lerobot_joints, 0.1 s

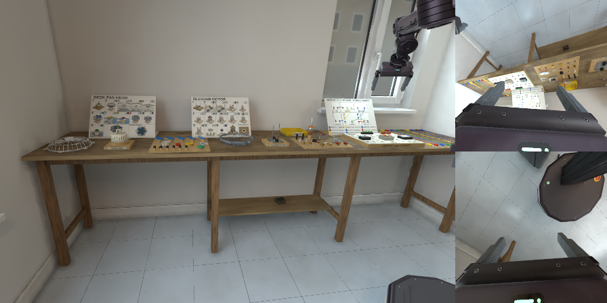R joints -44 -10 30 100 -24 -54 -9, 119 -337 797, 0 0 -100, 0 100 0, 110. L joints 76 -4 -85 76 -58 -16 89, 455 -249 1143, 15 -52 -84, 95 32 -3, 110. Torso joints 944. Base. Camera 392 1112 1184, 55 -77 -31, -81 -59 3
{"right_j1.pos": -43.9, "right_j2.pos": -9.9, "right_j3.pos": 29.7, "right_j4.pos": 99.7, "right_j5.pos": -23.8, "right_j6.pos": -54.2, "right_j7.pos": -8.6, "right_grip.pos": 100, "left_j1.pos": 75.7, "left_j2.pos": -4.4, "left_j3.pos": -84.9, "left_j4.pos": 75.9, "left_j5.pos": -58.4, "left_j6.pos": -16.1, "left_j7.pos": 89.5, "left_grip.pos": 100, "t1.pos": 944.5, "forward.pos": 0.0, "left.pos": 0.0, "turn_left.pos": 0.0}

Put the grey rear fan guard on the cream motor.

{"right_j1.pos": -43.8, "right_j2.pos": -9.7, "right_j3.pos": 29.6, "right_j4.pos": 99.2, "right_j5.pos": -23.5, "right_j6.pos": -54.0, "right_j7.pos": -8.7, "right_grip.pos": 100, "left_j1.pos": 83.2, "left_j2.pos": -5.0, "left_j3.pos": -94.1, "left_j4.pos": 75.0, "left_j5.pos": -63.7, "left_j6.pos": -5.9, "left_j7.pos": 97.8, "left_grip.pos": 100, "t1.pos": 947.1, "forward.pos": 0.0, "left.pos": 0.0, "turn_left.pos": 0.0}
